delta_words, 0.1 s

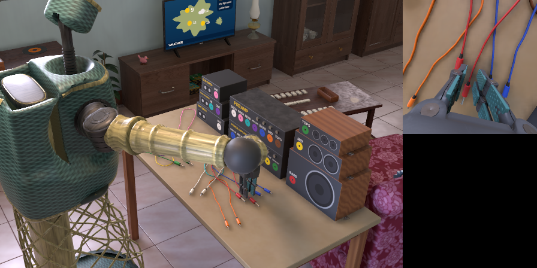R 208 1314 1712, 0 100 0, 85 1 52, 24. Base. Camera 1350, 1 52 86, 100 -1 0

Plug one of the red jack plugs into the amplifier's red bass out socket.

R right 1 down 13 away 3 tipaway 0 close 9 B500500500
